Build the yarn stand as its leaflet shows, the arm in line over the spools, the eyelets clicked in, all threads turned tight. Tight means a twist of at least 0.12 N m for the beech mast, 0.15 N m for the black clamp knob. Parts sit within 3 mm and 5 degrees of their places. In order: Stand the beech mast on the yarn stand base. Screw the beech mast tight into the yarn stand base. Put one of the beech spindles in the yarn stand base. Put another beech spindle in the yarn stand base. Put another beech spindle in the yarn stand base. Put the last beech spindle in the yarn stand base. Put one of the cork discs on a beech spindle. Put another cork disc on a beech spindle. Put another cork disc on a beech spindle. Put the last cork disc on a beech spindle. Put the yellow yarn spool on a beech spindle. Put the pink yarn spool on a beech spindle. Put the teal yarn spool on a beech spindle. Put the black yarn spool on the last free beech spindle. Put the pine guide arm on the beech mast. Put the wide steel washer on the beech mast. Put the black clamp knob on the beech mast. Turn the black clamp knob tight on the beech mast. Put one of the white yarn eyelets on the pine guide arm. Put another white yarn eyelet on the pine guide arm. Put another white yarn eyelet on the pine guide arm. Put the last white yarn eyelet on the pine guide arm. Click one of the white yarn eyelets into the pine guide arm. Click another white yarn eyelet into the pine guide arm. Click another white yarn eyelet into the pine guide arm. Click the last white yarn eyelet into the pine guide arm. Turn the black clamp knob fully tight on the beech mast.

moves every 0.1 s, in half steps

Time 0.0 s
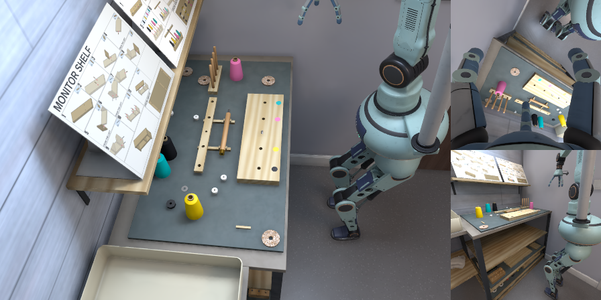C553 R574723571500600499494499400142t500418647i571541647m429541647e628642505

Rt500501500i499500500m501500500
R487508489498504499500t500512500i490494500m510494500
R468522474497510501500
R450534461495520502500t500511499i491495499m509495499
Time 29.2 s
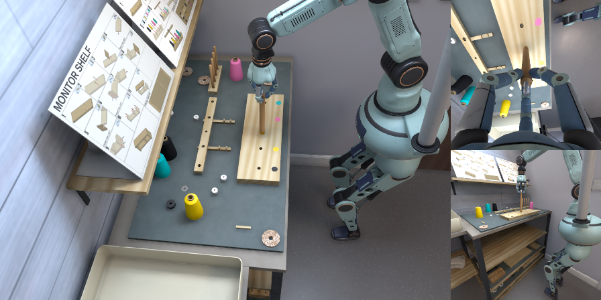C553 R516743487501600500566499425013t500486646i513507646m487508646e596652502

R499502497500602500500t500525484i468482474m530482476
R498504499500600500500
R498502499500602500500
R499502497500602500500
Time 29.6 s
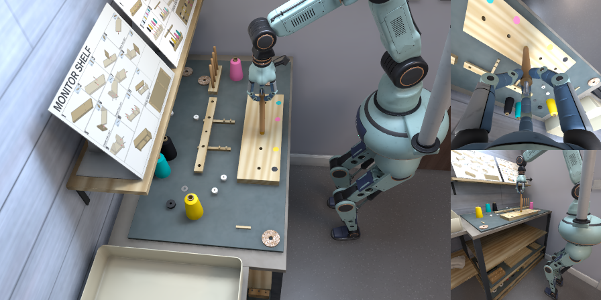C553 R516743487501600500485500401013t500486646i513507646m487508645e596651502

R498502499500602500500
R498502499500604500500
R498502499500600500500
R498502499500600500500
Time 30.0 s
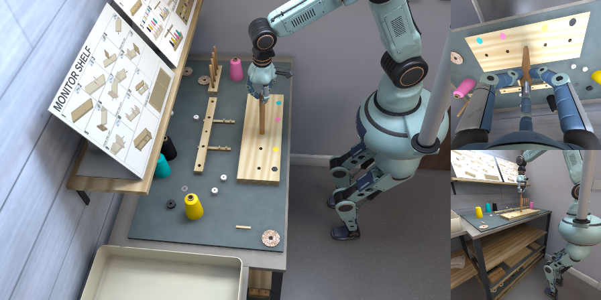C553 R516743487501600500420501440013t500486646i513507646m487508646e596651502

R498502499500602500500
R498502499500602500500
R498502499500602500500
R497502501500602500500
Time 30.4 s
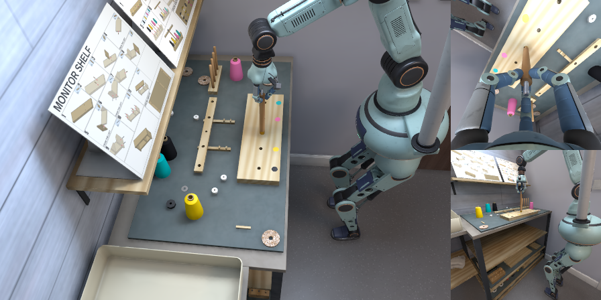C553 R516743487501600500401501513013t500486646i513507646m487508646e596651502

R497502501500602500500
R497502501500600500500
R497502501500602500500
R499502502500602500500
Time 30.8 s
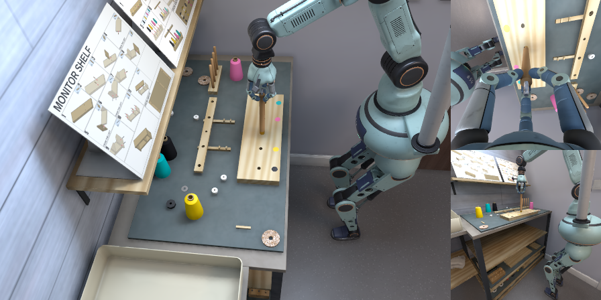C553 R516743487501600500431501572013t500486646i513507646m487508646e596652502

R499502502500602500500
R499502502500602500500i468483474m529481475
R499502502500602500500
R499502502500600500500
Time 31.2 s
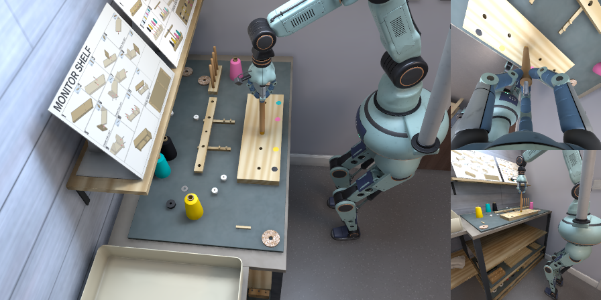C553 R516743487501600500511500599013t500486646i513507646m487508645e596652502

R500502500500602500500
R500502500500602500500i468483474m530481475
R500502500500602500500
R500502500501602498500
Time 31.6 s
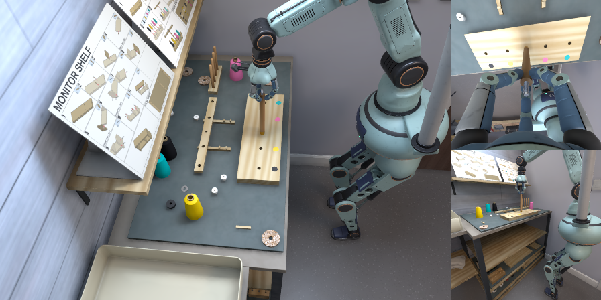C553 R516743487500600500570500571013t500486646i513507646m487508645e596651502

R500502500501580498500
R500502500500536500500
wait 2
Rt500520489i474486482m524485483
R500500500t500507497i490495495m509494495
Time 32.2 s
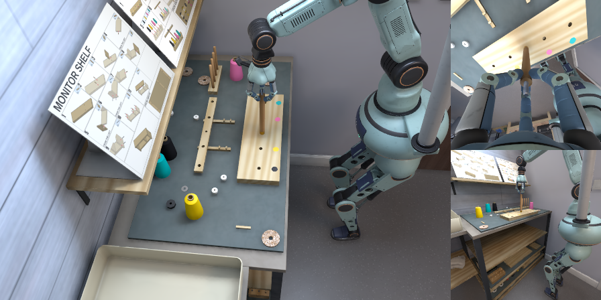C553 R516743487501600500591500541013t500486646i513507646m487508646e596652502

R500498500t500499500i501500500m499500500
R500498500500492500500t500497500i503501500m498501500
R501498498500458500500t500495500i504502500m496502500
R501498498500420500500t500488500i511506500m490506500
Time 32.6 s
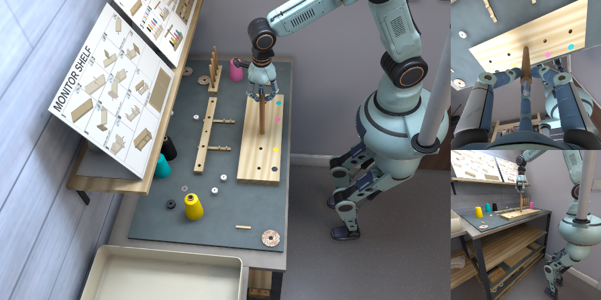C553 R516743487501600500579499561021t500482646i516509646m483509646e596652502

R500500500500400500500t500488500i510506500
R500500500500400500500t500492500i507504500m494504500
R500500500500400500500
R500500500500400500500
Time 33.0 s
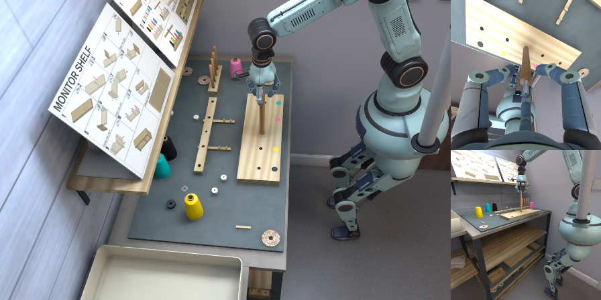C553 R516743487501600500524500597040t500472646i524514647m476514646e596651502

R500500500500398500500
R500500500500400500500
R500500500500398500500
R500500500498398499500
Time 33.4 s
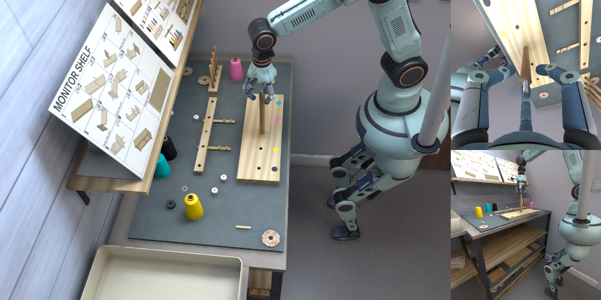C553 R516743487501600500449500586040t500472646i524514647m476514646e596651502

R500500500498400499500
R499502502500400500500
R500500500500398500500
R500500500500398500500
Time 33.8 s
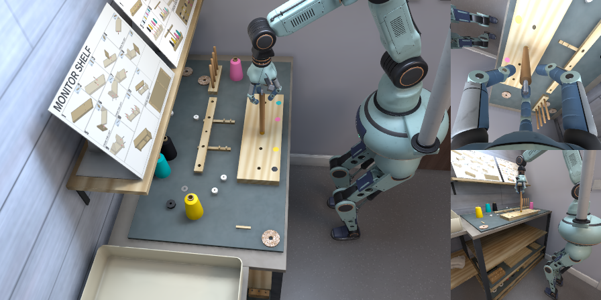C553 R516743487501600500401501517040t500472646i524514647m476514646e596652502

R500500500500398500500
R500500500500400500500
R500500500500398500500
R500500500500400500500
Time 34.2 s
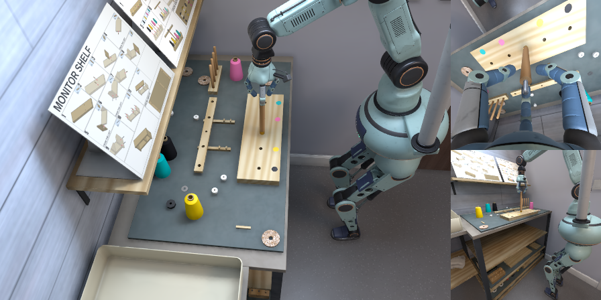C553 R516743487501600500412501452040t500472646i524514647m476514646e596651502

R500500500500398500500
R500500500500400500500
R500500500500398500500
R500500500500398500500
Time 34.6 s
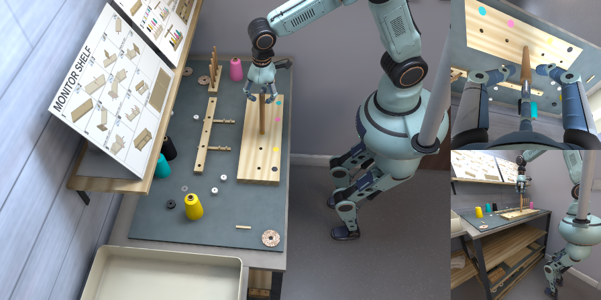C553 R516743487501600500480500402040t500472646i524514647m476514646e596651502

R500500500500400500500
R500500500500398500500
R500500500500398500500
R500500500500400500500
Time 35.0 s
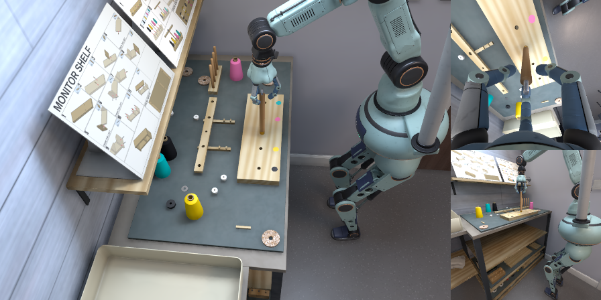C553 R516743487501600500554499416040t500472646i524514647m476514646e596652502

R500500500500400500500
R500500500500398500500
R500500500500398500500
R500500500499408502500
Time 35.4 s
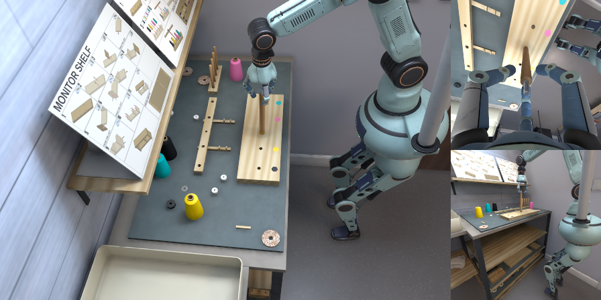C553 R516743487501600500597499477040t500472646i524514647m476514646e596652502

R500500500499444502500
R500500500500478500500
hold
hold
Rt500505500i495497500m504498500
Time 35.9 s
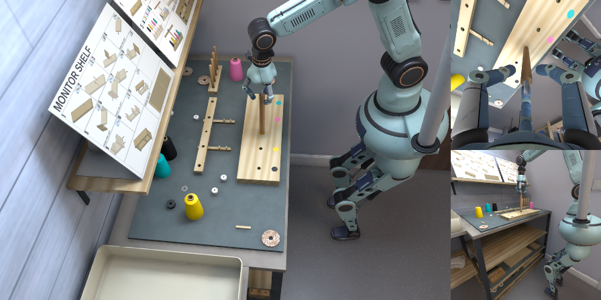C553 R516743487501600500600499495040t500472646i524514647m476514646e596651502

Rt500511500i490494500m509495500
Rt500511500i490494500
Rt500511500i490494500m509494500
Rt500504500i495497499m503498500
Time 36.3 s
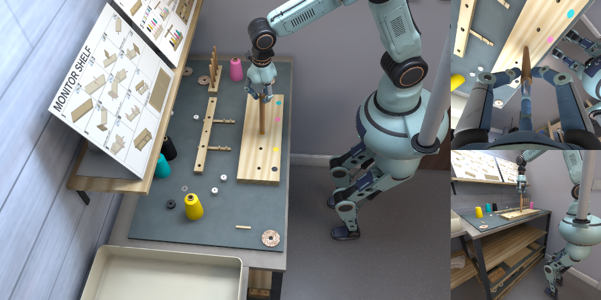C553 R516743487501600500600499494019t500483646i515508647m484509646e596651502

Rt500504500i499500499m503498500
Rt500505498i492496496m506496497
Rt500515492i479488487m519489488
Rt500522486i470483478m528484479
Rt500518490i476486484m522488485
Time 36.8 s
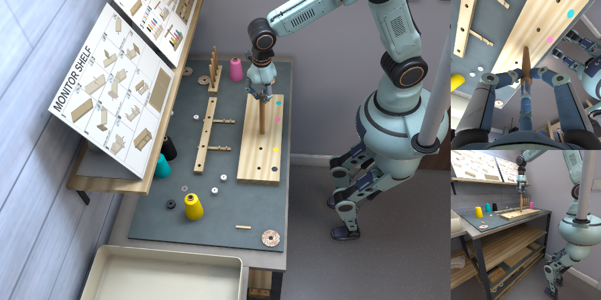C553 R516743487501600500600499494013t500486646i513508646m487508645e596651502

R500500500500508500500
R500500500500544500500t500517490i476485483m522488485
R500500500500580500500i475485483
R501502498500598500500t500519489i474485481m524486483
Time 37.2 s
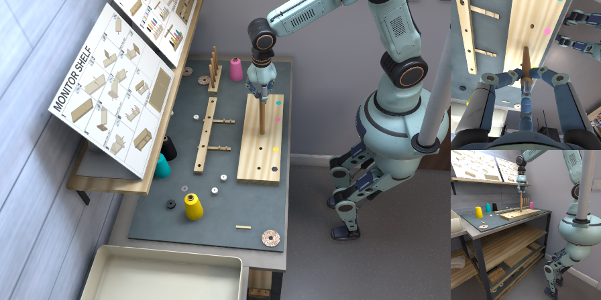C553 R516743487501600500593499463014t500486646i513507646m487508645e596652502

R501502498500600500500t500522487i471483478m527485480
R500502500500600500500t500524484i468482474m529483477
R501504498500602500500t500525484i467481473m530483476
R501504498500602500500
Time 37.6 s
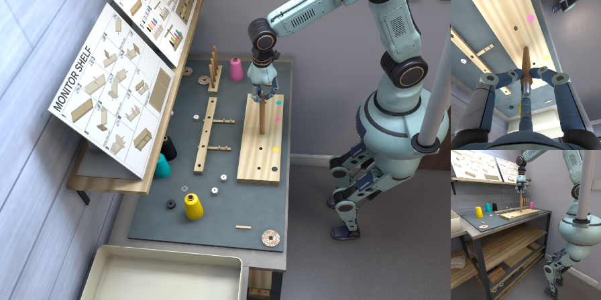C553 R516743487500600500532500405013t500486646i513507646m487508645e596651502

R501504498498602499500t500525484
R499504497498602499500
R499504497500602500500
R499504497500602500500
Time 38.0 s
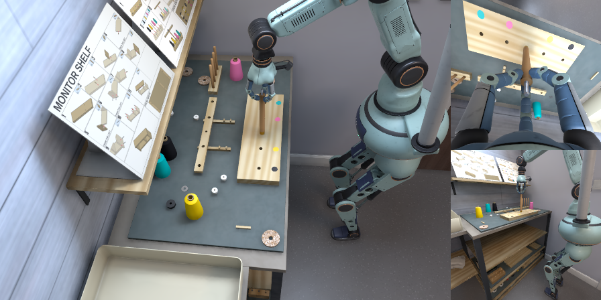C553 R516743487500600500456500410013t500486646i513507646m487508645e596651502

R499504497500602500500
R498504499500600500500
R498502499500600500500
R498502499500600500500
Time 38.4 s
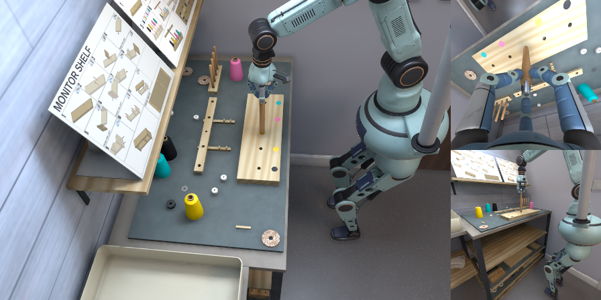C553 R516743487501600500409501458013t500486645i513507646m487508645e596651502

R498504499500600500500
R498504499500600500500
R498504499500600500500
R498504499500602500500
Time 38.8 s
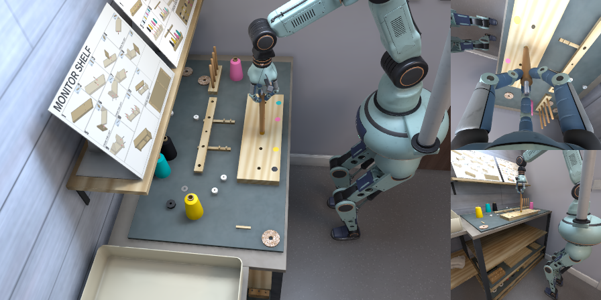C553 R516743487501600500405501532013t500486645i513507646m487508645e596651502

R498504499500602500500
R497504501500602500500
R497502501500602500500
R497502501500602500500
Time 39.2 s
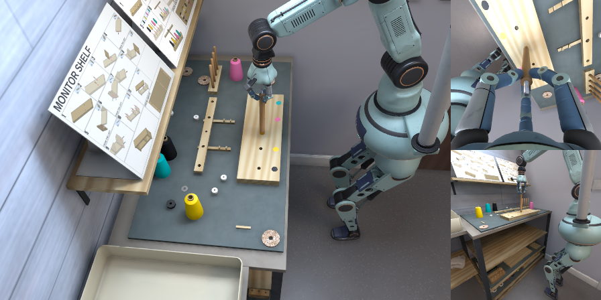C553 R516743487501600500464500593013t500486645i513507646m487508645e596652502

R497504501500602500500
R499504502500602500500
R499504502500600500500
R500504500500602500500
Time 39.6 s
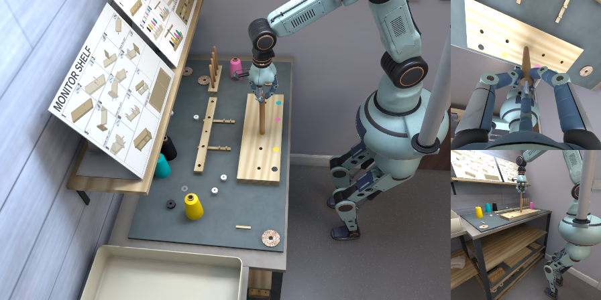C553 R516743487500600500539500592013t500486645i513507646m487508645e596651502

R500504500500602500500
R499504502501602498500
R500504500501596498500
R500504500500558500500
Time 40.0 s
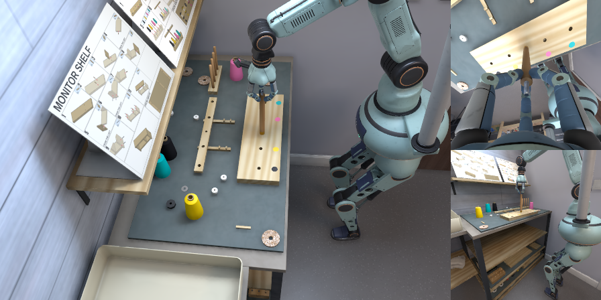C553 R516744487501600500590499544013t500487645i513507646m487508645e596652502

hold
hold
Ri467482474
R500502500t500520489i473486482m524486484
Rt500507497i490495496m509495496
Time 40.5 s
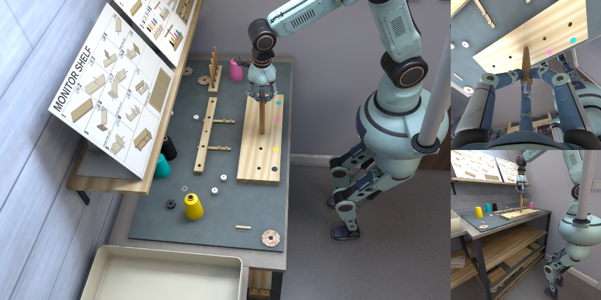C553 R516743487500600500591500541013t500487645i513507646m487508645e596652502

R500500500500500500500t500499500i501500500m499500500
Rt500497500i503501500m498501500
R500500500500492500500t500495499i504502499m496502499
R500500500500456500500t500488500i510506500m489506500
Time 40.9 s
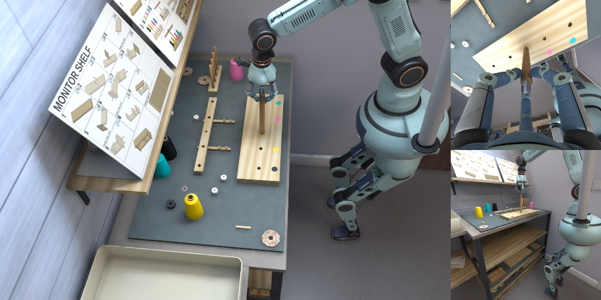C553 R516743487500600500590500543019t500483646i516509646m485509646e596652502

R500498500500418500500t500488501i510506500m489506501
R500498500500402500500t500492501i507504500m493504501
R500500500500398500500i502502500
R500500500500400500500
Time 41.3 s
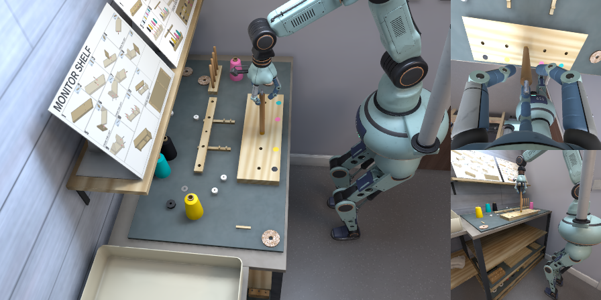C553 R516743487500600500542500591040t500472647i525514646m476514646e596651502

R500500500500400500500
R500500500500398500500
R500500500500398500500
R500500500500398500500
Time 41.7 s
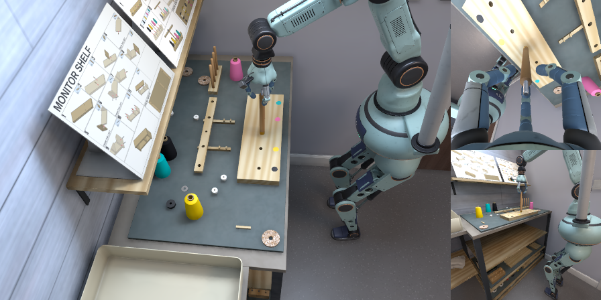C553 R516743487500600500467500594040t500472647i524514646m476514646e596651502

R500500500500400500500
R500500500500398500500
R500500500500398500500
R500502500500398500500
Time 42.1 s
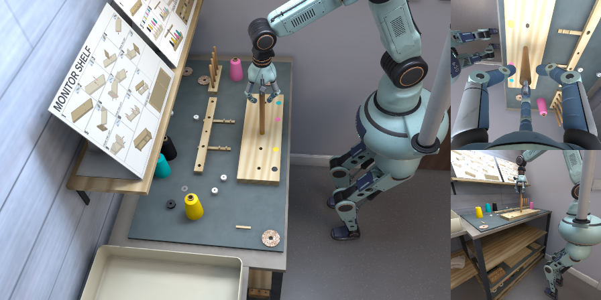C553 R516743487500600500411500545040t500472647i524514646m476514646e596651502

R500502500500400500500
R500500500500400500500
R500500500500400500500
R500500500500396500500
